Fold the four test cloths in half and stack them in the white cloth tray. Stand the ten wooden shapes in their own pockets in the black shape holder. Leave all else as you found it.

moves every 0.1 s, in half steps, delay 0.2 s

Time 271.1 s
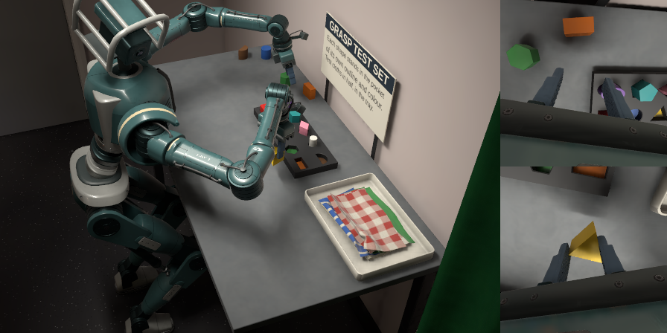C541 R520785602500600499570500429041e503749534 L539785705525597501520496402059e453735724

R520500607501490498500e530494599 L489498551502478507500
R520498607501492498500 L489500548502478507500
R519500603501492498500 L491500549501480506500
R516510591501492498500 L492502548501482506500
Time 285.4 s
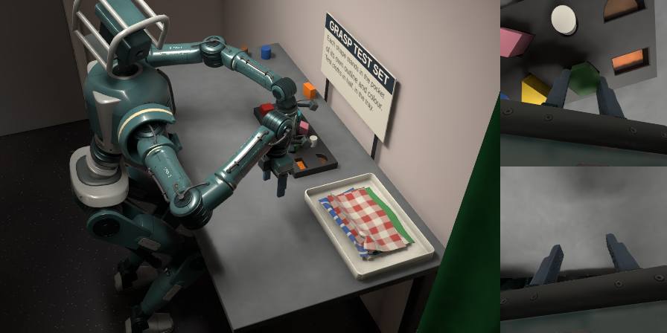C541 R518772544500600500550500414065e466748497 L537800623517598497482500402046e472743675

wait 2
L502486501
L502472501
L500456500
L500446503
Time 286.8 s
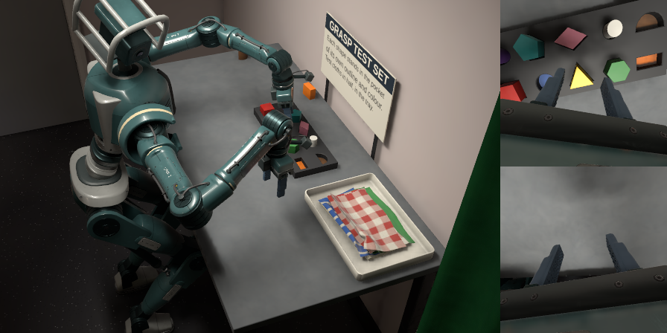C541 R518772544500600500550500414065e466748497 L534785646521598500494501400055e466732699

L486502615501482496500
L486502615503482497503e459498572
L485502612503482497500e457496565
L484502614503482497500e451494563
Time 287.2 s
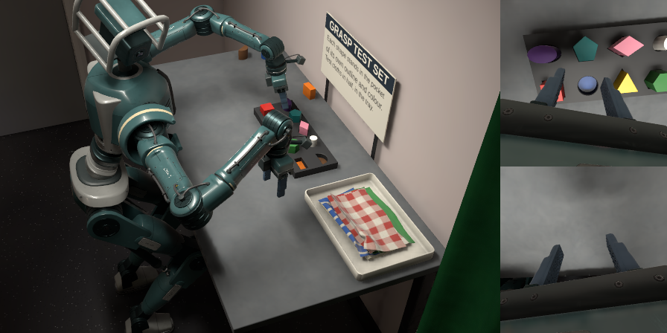C541 R518772544500600500550500414065e466748497 L531785670524597503507502400055e458732716

L484502614500484497500
L485502612501484496500
L486502615503482497500
L486502615503482497503
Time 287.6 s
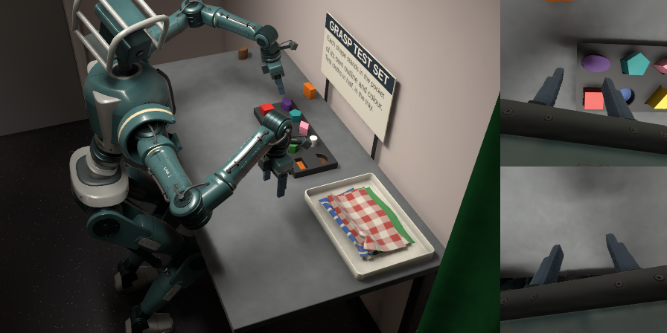C541 R518772544500600500550500414065e466748497 L528785693526596507519502402058e447733729

L485502612503482497500e457504537
L484502614501482496500e452502536
L484500614501482496500
L484500614501482496500
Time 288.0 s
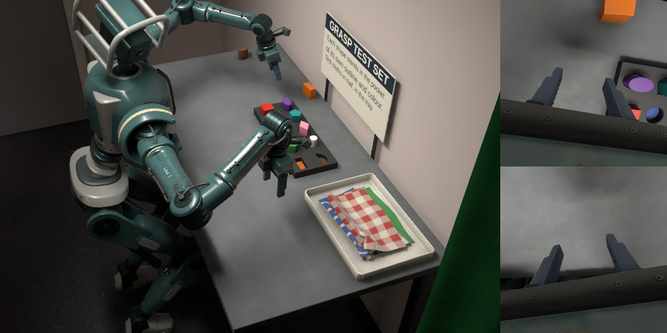C541 R518772544500600500550500414065e466748497 L525786717527596512532503405061e438734737

L486502615503482497500
L486502615503482497503
L484502614503482497500e473504514
L484502614501484496500
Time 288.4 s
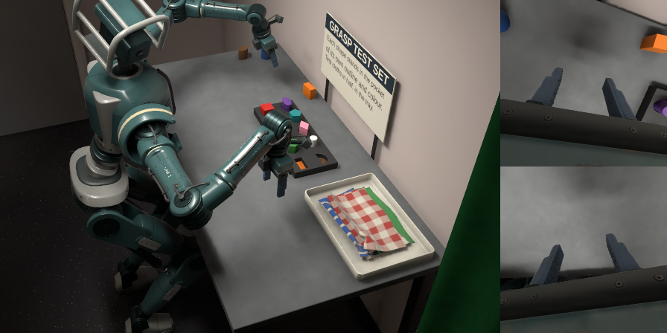C541 R518772544500600500550500414065e466748497 L522786741528595516543502410061e431737742

L485500609502484494500
L485504607503484497500
L486502592503486497500
L490502575503488497503
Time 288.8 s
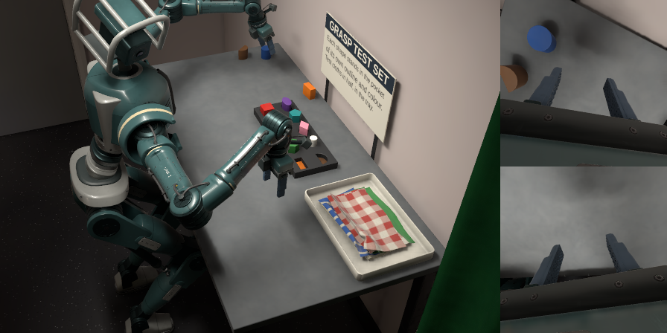C541 R518772544500600500550500414065e466748497 L518786764529594520554501416064e428739744

L493500559503490497500
L496500543501492498500
L497500523
L498500509
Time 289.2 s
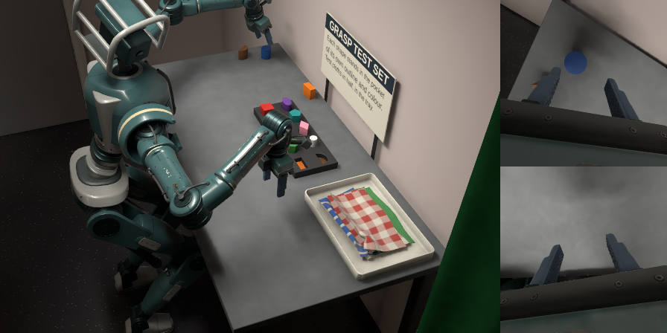C541 R518772544500600500550500414065e466748497 L516786779529593523561501420067e429740744

hold
L500500500
hold
hold
